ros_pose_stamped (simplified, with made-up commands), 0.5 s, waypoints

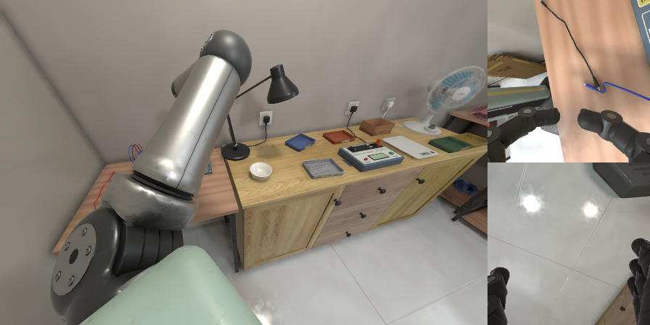R 323 -411 -5, 0 0 -100, 0 100 0, 126, tips 0 -75 145, 23 74 147, 0 74 147, -23 74 147. L 279 600 156, -59 -13 -80, 62 56 -55, 16, tips 0 18 129, 23 -103 129, 0 -16 131, -23 -103 129. Base. Head 45 38. Camera 114 61 552, 55 56 -62, 71 -71 0
right_pose: {position: {x: 0.3226, y: -0.4112, z: -0.0055}, orientation: {x: 0.000, y: -1.000, z: -0.001, w: 0.001}}
right_gripper: {position: 0.1261}
right_thumb: {thumb_x: 0.0000, thumb_y: -0.0753, thumb_z: 0.1451}
right_index: {index_x: 0.0230, index_y: 0.0736, index_z: 0.1467}
right_middle: {middle_x: 0.0000, middle_y: 0.0736, middle_z: 0.1467}
right_ring: {ring_x: -0.0230, ring_y: 0.0736, ring_z: 0.1467}
left_pose: {position: {x: 0.2785, y: 0.6004, z: 0.1565}, orientation: {x: -0.425, y: -0.848, z: 0.199, w: 0.245}}
left_gripper: {position: 0.0162}
left_thumb: {thumb_x: 0.0000, thumb_y: 0.0178, thumb_z: 0.1293}
left_index: {index_x: 0.0230, index_y: -0.1026, index_z: 0.1290}
left_middle: {middle_x: 0.0000, middle_y: -0.0160, middle_z: 0.1307}
left_ring: {ring_x: -0.0230, ring_y: -0.1027, ring_z: 0.1289}
base: {forward: 0.0000, left: 0.0000, turn_left: 0.000}
head: {pan: 0.786, tilt: 0.664}

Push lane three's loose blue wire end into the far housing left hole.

right_pose: {position: {x: 0.3226, y: -0.4109, z: -0.0053}, orientation: {x: 0.000, y: -1.000, z: 0.000, w: 0.001}}
left_pose: {position: {x: 0.2594, y: 0.5946, z: 0.0856}, orientation: {x: 0.031, y: -0.922, z: 0.175, w: 0.344}}
left_gripper: {position: 0.0161}
left_thumb: {thumb_x: 0.0000, thumb_y: 0.0179, thumb_z: 0.1291}
left_index: {index_x: 0.0230, index_y: -0.1026, index_z: 0.1289}
left_middle: {middle_x: 0.0000, middle_y: -0.0165, middle_z: 0.1312}
left_ring: {ring_x: -0.0230, ring_y: -0.1027, ring_z: 0.1288}
